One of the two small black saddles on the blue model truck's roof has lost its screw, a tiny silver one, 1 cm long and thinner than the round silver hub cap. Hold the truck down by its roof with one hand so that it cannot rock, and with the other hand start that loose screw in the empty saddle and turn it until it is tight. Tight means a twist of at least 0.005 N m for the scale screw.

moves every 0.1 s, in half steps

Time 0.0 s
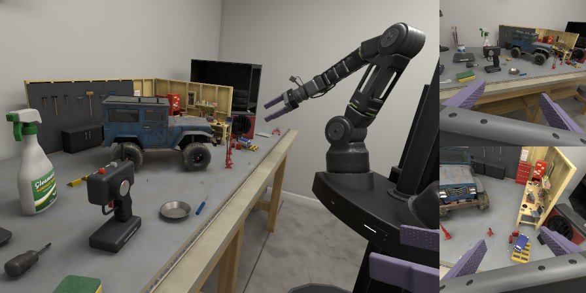C518 R556550548424559529509466594110e633473457 L555548316435531570575512565110e671517311

R501500502 L501498502
R501494502 L501494502
R499480503e500482500 L499480503e500482500
R499466503e499464503 L498464501e500464500
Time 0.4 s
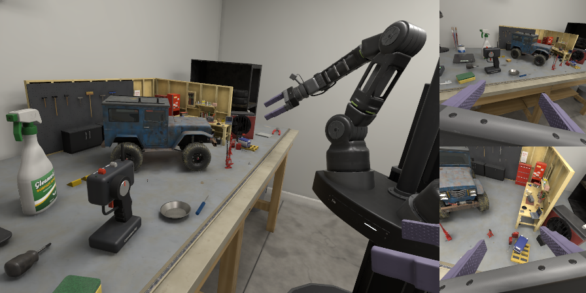C518 R556546548424559529509466593110e633472457 L555544316435531570575512565110e671515311

R501460502e500456500 L501456502e500456500
R501462502e500458500 L501460502e500460500
R501470502e502464504 L501468502e499466498
R501486502e502480504
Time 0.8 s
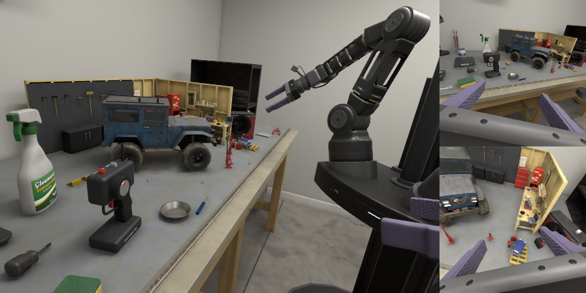C518 R556539548424559529509466594110e633463457 L555537316435531570575512565110e671506311

L499496503
R498500501
hold
hold
R488496495503496501491 L499498503
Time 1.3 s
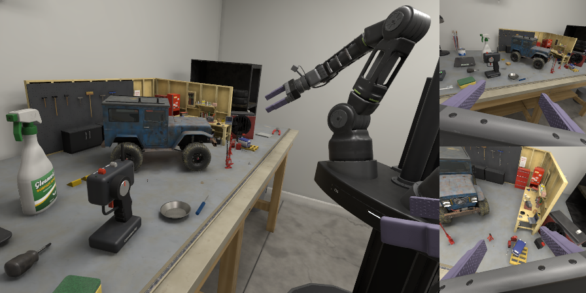C518 R556539548424559529509466594110e633462457 L555537316435531570575512565110e671505311

R475494486506492499482 L498498505502500499496
R455488479512488498500 L497496508501498497500
R435480471518484500472 L496494509501498497495
R422478460522480500500 L493494513503498496500
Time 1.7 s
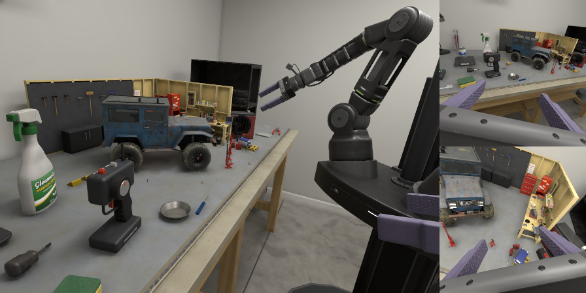C518 R548537544423557527502459591107e636463457 L554536317435531569575510566110e671504312

R416480452524478499471 L491494518504496495497
R414484444523478497500e511500517 L491492518505496493500
R416488438524478499480e508498523 L491490521505496493500
R419492432522478500500e511498535 L488490524505496493500
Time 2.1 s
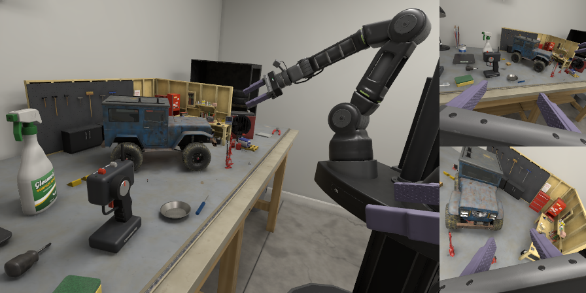C518 R529533532419554524486443581071e638463461 L552535321435532569573505568103e671501313

R423498427522476500490e512500548 L488488524505494493497
R430502426524476499500e512500566 L487488527505494493500
R439504428524478499496e515504594 L487488527507494492500
R456508442519482497500e518512615 L490490523505494493500
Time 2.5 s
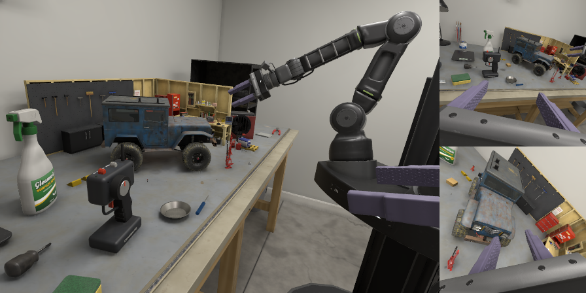C518 R513532516416551520473430566052e641463476 L549533326434533567571497571100e670497315

R470512457516484496500e506516601 L492492520504496495500
R472506465516484501495e488510567 L492490520504496495496
R468506465520484499500e471502544 L488490520505496493500
R462510466522482495496e459498533 L488490524507494492500
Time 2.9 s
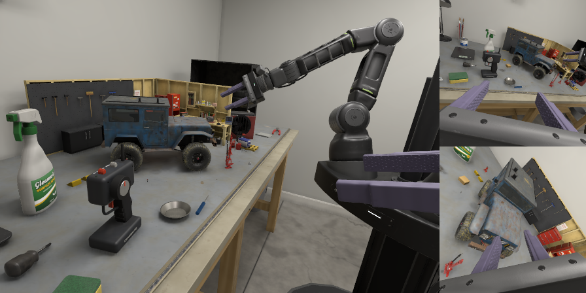C518 R504535505415550516463421549047e638465492 L547531331433533566567490573096e670494317

R460512467525480496500e451496523 L486490525507494492500
R461512469527478495495e451494514 L487488527506494490496
R462512466527478495500e448494509 L487488527507494492500
R462514466527478495496 L487488527507494492500
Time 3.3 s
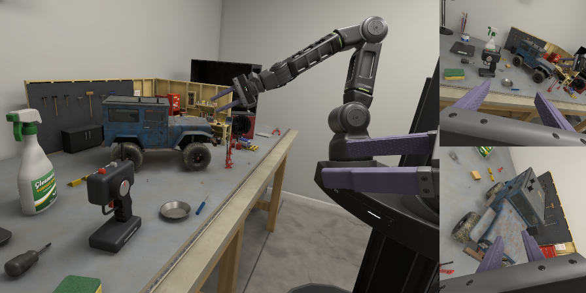C518 R495538497415551512453415525038e627463496 L543529337432535565563481576092e668490320

R463512468527480495500 L487488527507494492500
R464512469525480496495 L487488527507494492497
R463512468525478496500 L487488527507494492500
R462512466527478495496 L487488527506494490500
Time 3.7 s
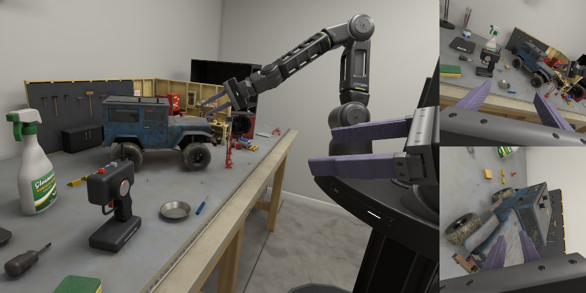C518 R486541489415552509448415499029e615463496 L540526343431536564557473577089e667486323

R463512468527480495500 L487488527506494490500
R463512468527480495495 L489488526505494493496
R463512468527480495500 L489488526507494492500
R465512469525478496496 L489488526507494492500e491490509
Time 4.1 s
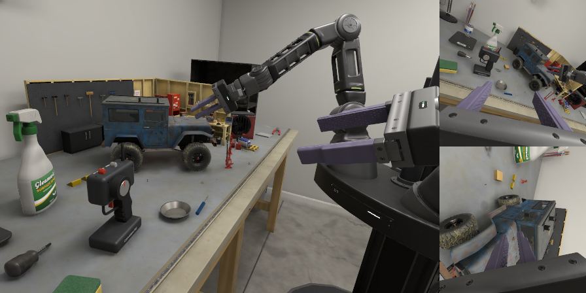C518 R477545482416554507446420473020e603463496 L537524348431538562551465578085e664481326

R463512468525478496500 L488488529507494492500
R463512468527480495500 L488488529507494492497
R465512469527480495500 L487488527505496493500
R465514469527478495500 L489488526507496492500
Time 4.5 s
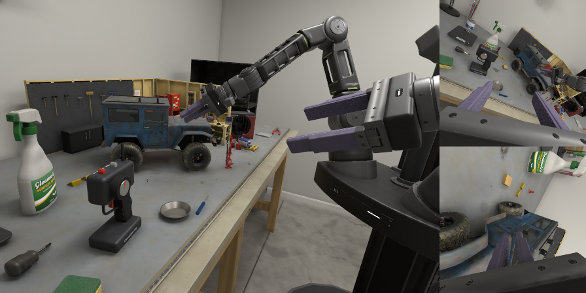C518 R468548474418557505449431449016e593466495 L534521355431539561546458578082e662478329

R466520470526478498500 L489488526507494492500
R467528472526478498497 L489488526507494492496
R471534475525478496497 L490488528507494492500
R474540475525478496500 L489488526507494492500
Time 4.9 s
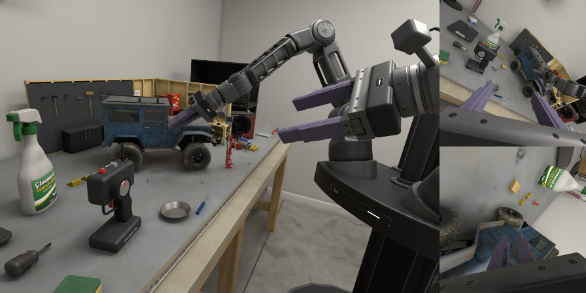C518 R460555468419559502458445428016e582470494 L531519360431540560539450578078e659475333

R474542475526478498497 L489488526507494492500
R474542475524478499500 L489488526507494492497
R474542475524478499500 L489488526505494493500
R474542475526476498500 L489488526505494493500
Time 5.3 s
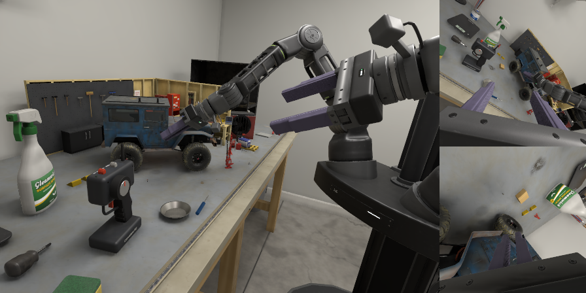C518 R455564463420560500469459414013e572476491 L528517365431542559532445577075e657471337

R474542475526476498500 L492490523505494493500
R474542477526478498500 L493490522505496493500
R474542475526478498500 L494490519506496495500
R474542475525478496500 L495492516504496495500
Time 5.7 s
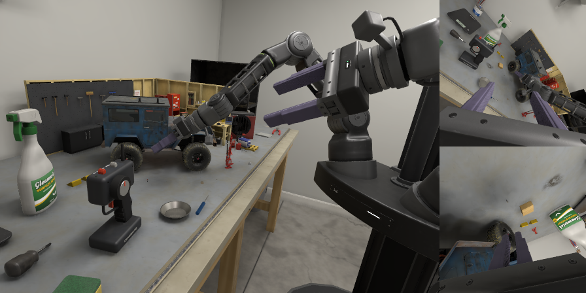C518 R448574457421562499485479403013e562482487 L525515370431543558526440575075e654469341

R476540476523480497500 L498494513503498496500
R478536480521480498500 L498494510503498496500
R483528484517484498500 L499494507
R490516489511490499500 L501496506502498499500
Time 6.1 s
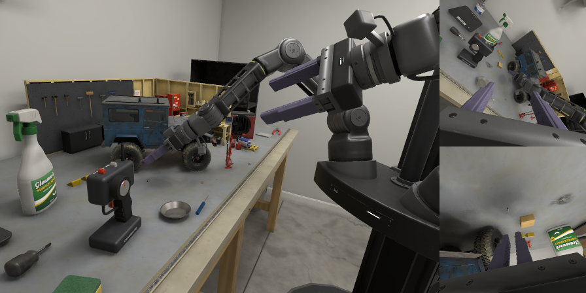C518 R442583452424564497500496400013e556488481 L524514373431544558522437574075e653468343

R497506495505496502500 L502498504
R502500499
R503498501500500500500
hold
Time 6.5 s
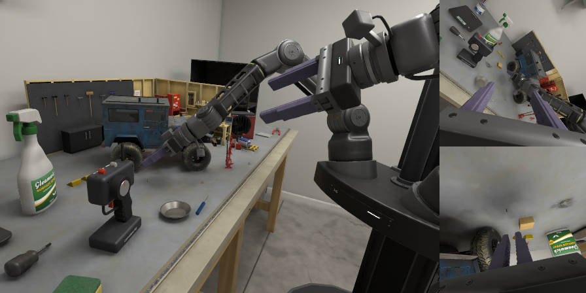C518 R441585451423564498503500400013e555489480 L523514373431544558522437574075e653468343

hold
hold
hold
L505496502
R503498501 L507496501
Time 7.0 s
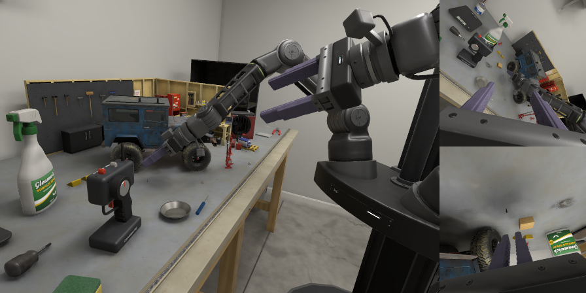C518 R441585451424564497503500400013e555489480 L524514373431544558522436574075e653468343

hold
hold
R503504501
R503510501
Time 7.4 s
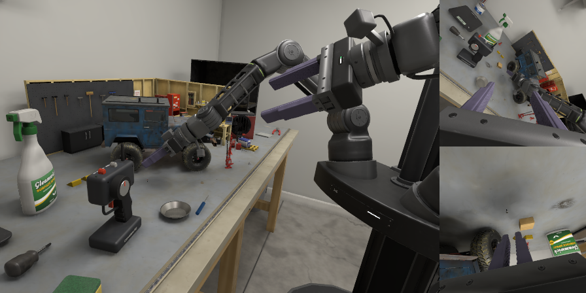C518 R441585451424564497503500400013e555489480 L524514373431544558522436574075e653467344

R504520503
R504528503
R503530501
R503528501
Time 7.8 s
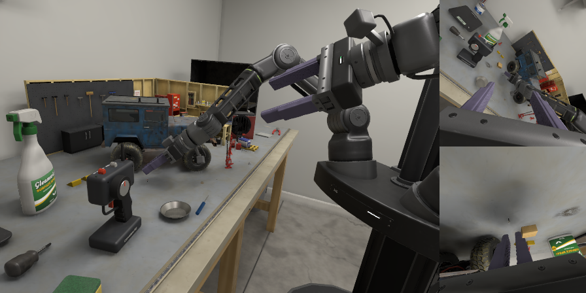C518 R442591452424564497503500400013e552492481 L524514373431544558522436574075e653467344

R504522503
R503514501
hold
hold
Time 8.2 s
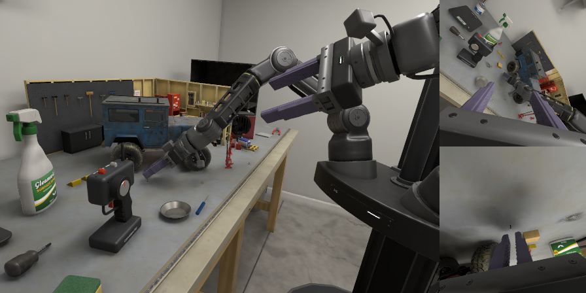C518 R442595452424564498503500400013e551495482 L524514373431544558522436574075e653467344

hold
R502500499
R502502499
R500506500e495510507
R498508501
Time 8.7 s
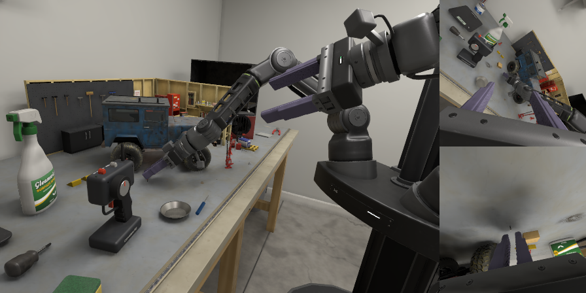C518 R442596452424564497503500400013e550496482 L524514373431544558522436574075e653467344

R500510500
R502508499
R500506500
hold
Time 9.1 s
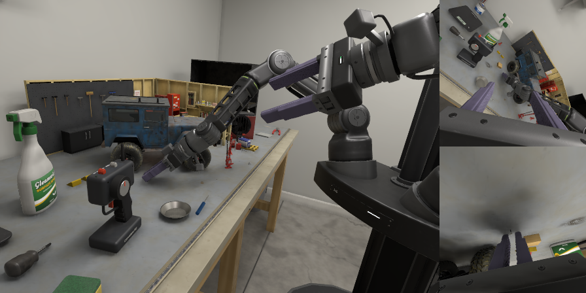C518 R441598452424564497503500400013e549497483 L524514373431544558522436574075e653467344

R503500501
R503498501500500500496
hold
R502498499
hold
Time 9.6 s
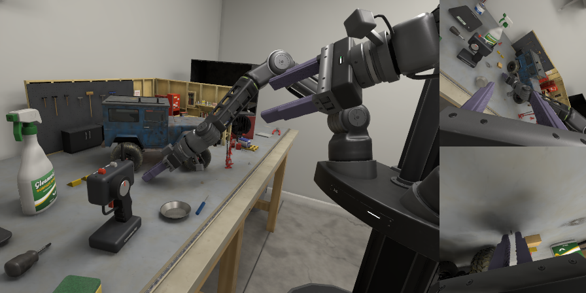C518 R441598452424564498503500400013e549498483 L524514373431544558522436574075e653467344

hold
R503498501498500501497
hold
hold
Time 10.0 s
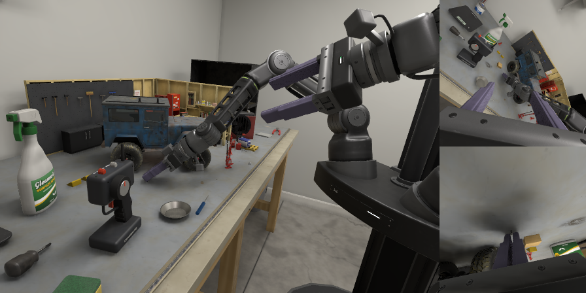C518 R441598452423564497503499400004e549498483 L524514373431544558522436574075e653467344

hold
R502498499500500500497
hold
hold
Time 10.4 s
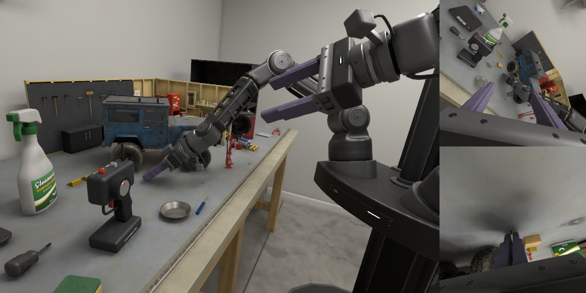C518 R441598452423564497503499400004e549498483 L524514373431544558522436574075e653467344

R501498502500500500505
L504498503
R503492501 L498498513502500499500
R503484501 L490500523504500500500
R503472501 L477500542509498500500
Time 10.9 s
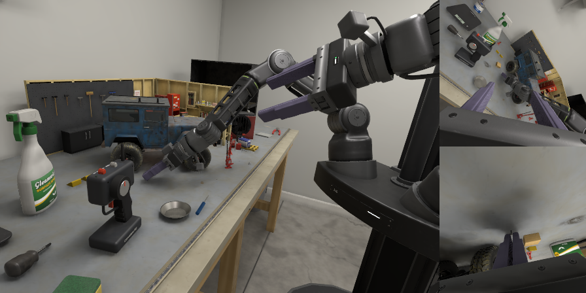C518 R441597452423564497503499400004e550497483 L523514375431544558521436573075e652468342

R502458504500498500500 L466500556512496498500
R502440508500492500500 L461500568514496497500
R504426512500488500500 L457502572516496496500
R506418515502488499500 L458502570516494496500
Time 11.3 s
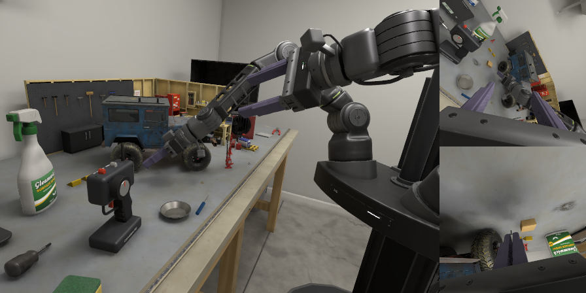C518 R441584453423564493509499400004e556488483 L513515390431538561518427566075e642473335

R505418518502486499500 L462502565514494497500
R505436513500488500500e533458451 L470500550511496499500e458508502
R502454508498492501500e523470427 L481498533507496501500e471502506
R501460506500494500500e518482436 L487498523506498499500e480502506
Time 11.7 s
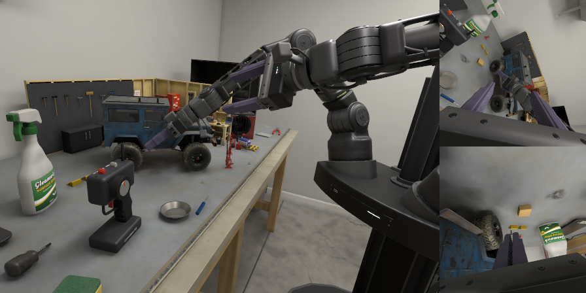C518 R442571456425565486517499402004e563479474 L506515402430534562515421560075e633475335

R499458507501494502500e516486458 L490500519506498499500
R505468509500496500500 L489498522504498500500
R503470510500496500500 L489498522504498500500
R503464510500494500500 L485500528506498499500
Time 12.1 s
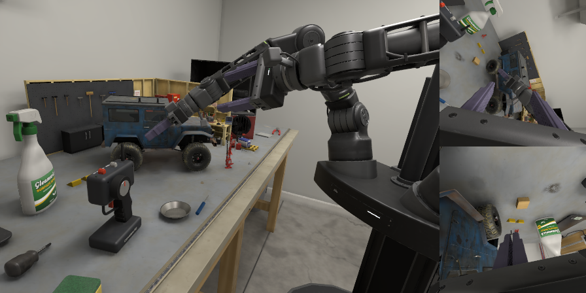C518 R442562457425564483522500402004e567476468 L503515407430532563514419557075e629477335

R505436513500490500500 L471500544511496499500e457510513
R506410520500484500500 L460500566514496497500e441514522
R507400521500482500500 L458500574514496497500e433524519
R505402522500482500500 L455502573516494496500e431530518
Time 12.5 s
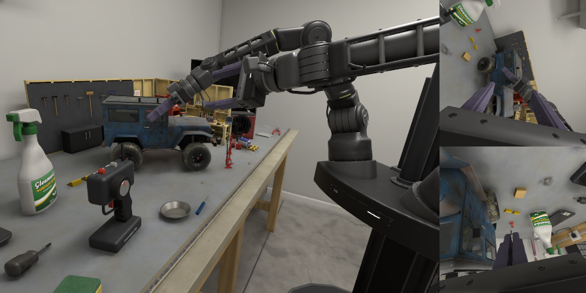C518 R443545461427564475532500405004e572473469 L494516420429528565511413549075e617480339

R505410527500480500500 L454502572517494498500e430538517
R504420534500478500500 L455502573517496498500e428546518
R504440546500474500500 L456502571517494498500
R506460554500470500500 L454500572517494498500
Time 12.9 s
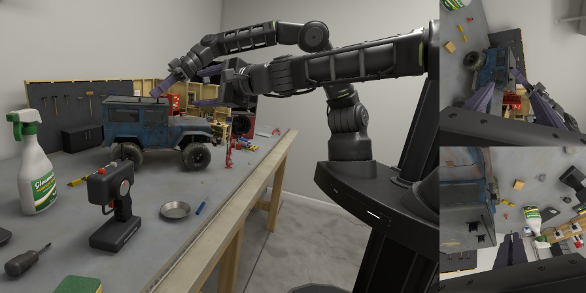C518 R443528469433565464548500412004e571473475 L483517436427522565507408538075e601489343

R502474555498470501500 L454500572517496498500
R498486553498470501500 L456498571517496498500
R495500541501474502500 L455500569517494498500
R492508531501478502500 L454500572517494498500
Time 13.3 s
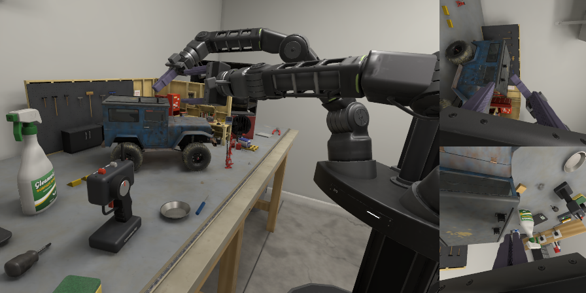C518 R443525480442565451564500423004e561483483 L474518450426516565503404528075e587502352

R494506519498484501500 L455498569517494498500
R498504510498492501500 L455498569517494498500e460548578
R501500502 L455498569517494498500
L457498568517496498500
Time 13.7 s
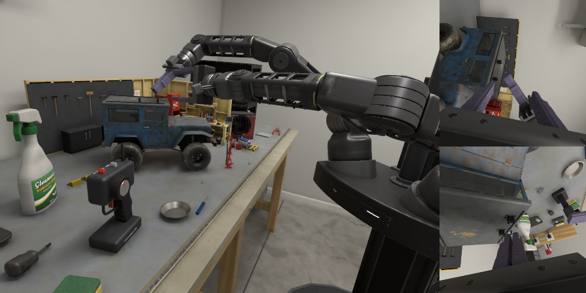C518 R441527484446564445571500430004e556489487 L462519469424510564499401514075e578512370

L457502564517496498500
R504498498500498500500 L461502554514494497500
L473500539511496499500
R504498498500500500500 L485490524509498500500
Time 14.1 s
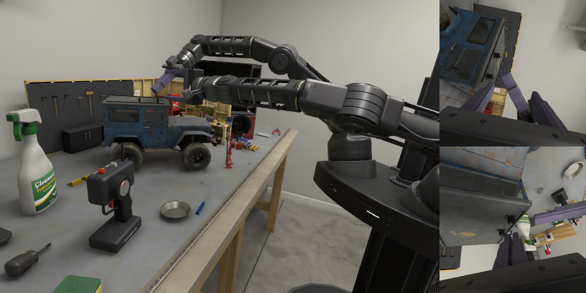C518 R441527484447564445572500431004e555490488 L453520482423505563497400505075e577517392

L495490507
L503490501501498502500
hold
hold
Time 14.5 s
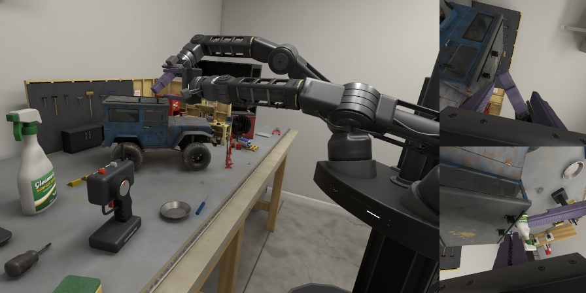C518 R441527483447564445572500430004e555490488 L452519483422504562497400503075e578517397

hold
hold
R505496497 L506500495
hold
hold
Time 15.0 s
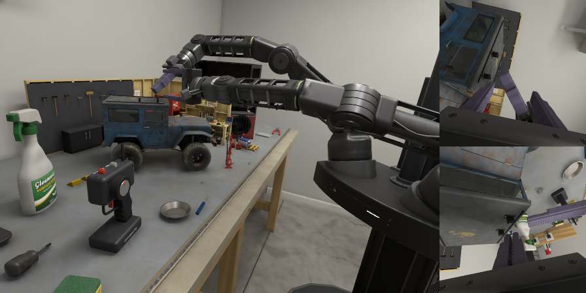C518 R441527483447564445572500430004e556490487 L452520483422504562497400503075e578517396

hold
L507504501500498500500
L506510503500496500500
L506520508500494500500
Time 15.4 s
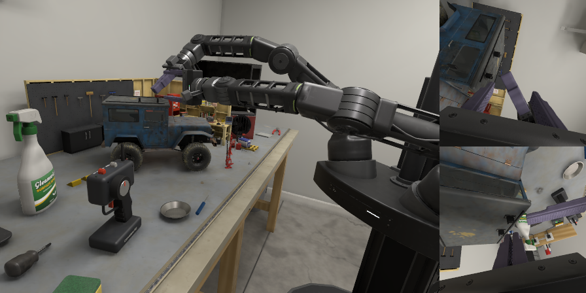C518 R441527483447564445572500430004e556490487 L452521483421504561497400503075e577519395

L505520504501490502500
L499516494501490502500e492558497
L500518491501492502500e494544501
L503520496e497530504
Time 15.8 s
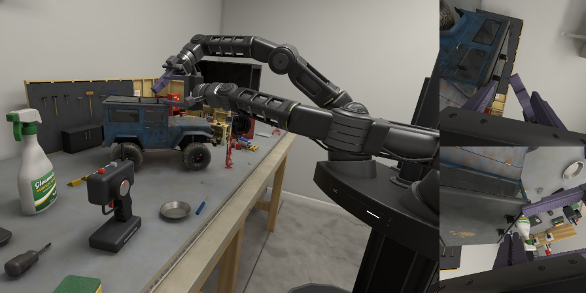C518 R441527483447564445572500430004e555490487 L452525484417504556497400503074e575530393

L504522498
L502526499
L502530499
L502534499
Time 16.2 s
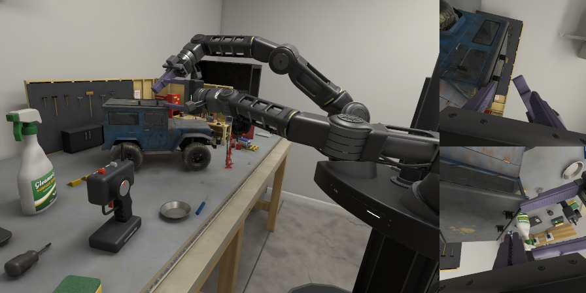C518 R441527483447564445572500430004e555490487 L452528483417502555499400502073e575534394

L502536499
L502536499
L502532499
hold
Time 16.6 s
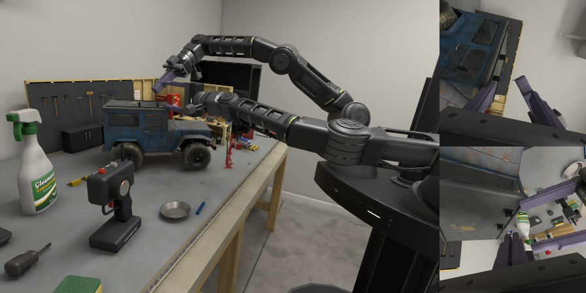C518 R441527483447564445572500430004e555490488 L452529483417500556501400501071e575537394

L500532500
hold
hold
R502502499500498500500
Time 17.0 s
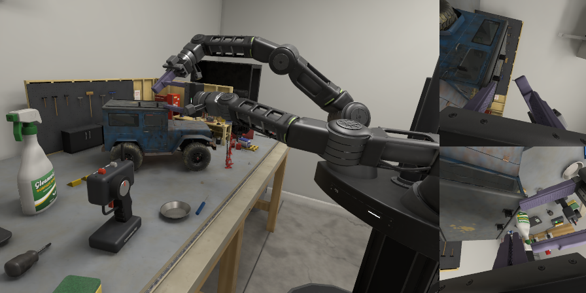C518 R442527483447564445572500431004e555490488 L452529483417500556501400501071e575537394

R504504498500494500500
R504508500500488500500
R506514499500484500500
R506520495500482500500e486540537
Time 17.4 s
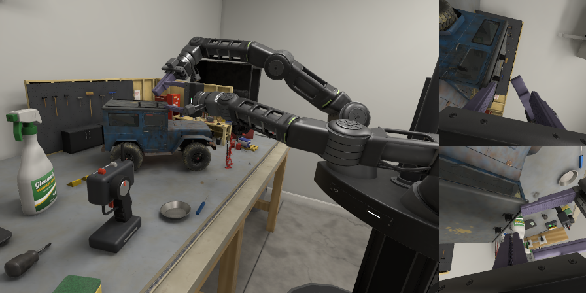C518 R442529483451564441577500437004e552495490 L452529483417500556501400501071e575537394

R504516500500486500500e491538543
R504508507e494522528
R504508503500496500500e500512509
R502506499
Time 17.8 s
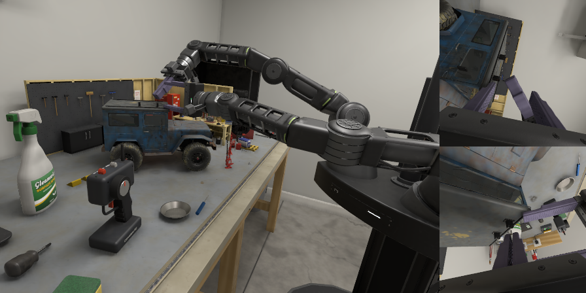C518 R443532484456564437582500442004e551501496 L452529483417500556501400501071e575537394

R501504497
R501502497
hold
hold
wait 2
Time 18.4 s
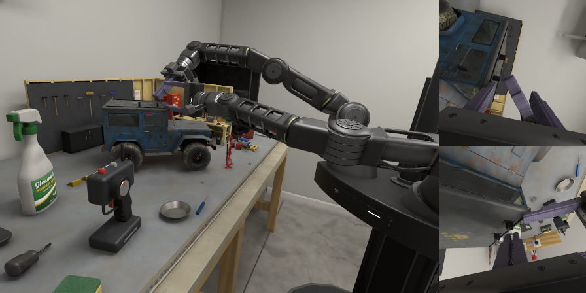C518 R443533483456564437582500442004e551501496 L452529483417500556501400501071e575537394

R498500501
hold
R499500498
hold
hold
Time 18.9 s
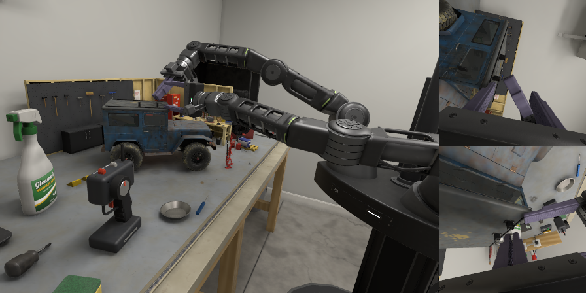C518 R443533483456564437582500442004e551502496 L452529483417500556501400501071e575537394

hold
R500502500
hold
R502504499
R502506499
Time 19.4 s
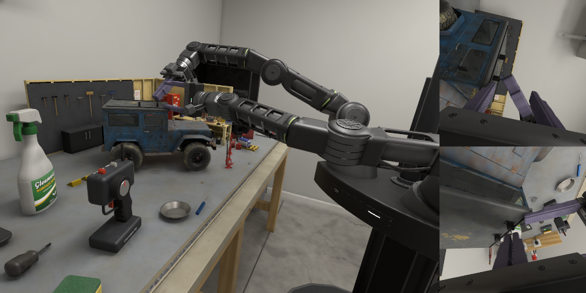C518 R443534483456564437582500442004e551502496 L452529483417500556501400501071e575537394

R500506500
R500504500500502500500
R498500501500512500500
R498502501502520499500
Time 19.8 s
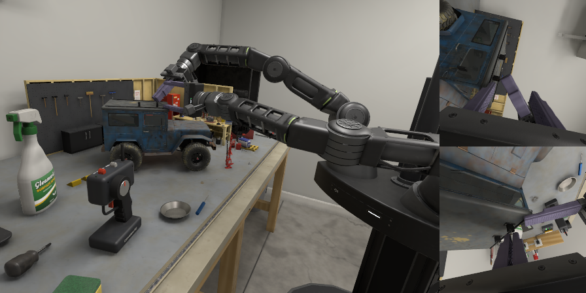C518 R442534483454564439580500439004e553497496 L452529483417500556501400501071e575537394

R498502501502524499500
R501502502500524500500
R501502502500524500500
R501502502501522497500
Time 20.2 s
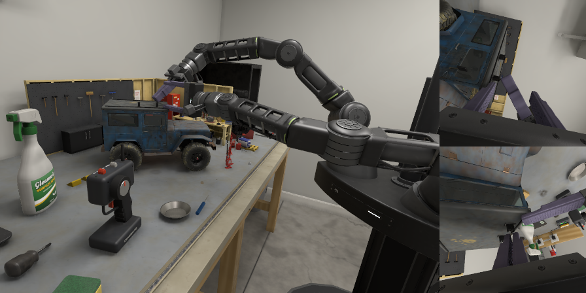C518 R442534484443564447568500427004e561485492 L452529483417499556501400501071e575537394

R501502502501522497500
R501502502499524498500
R501502502499524498500
R501502502499520498500
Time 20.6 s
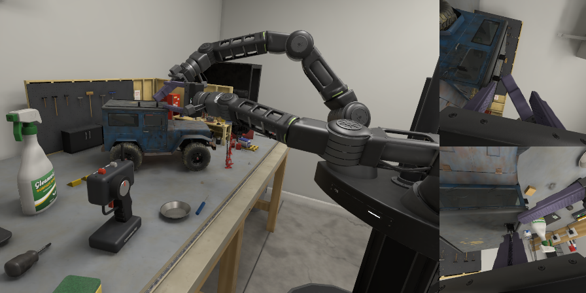C518 R442534484435564459553500416004e567478490 L452529483417500556501400501071e575537394

R501502502500512500500
hold
R501502502501500497500
hold
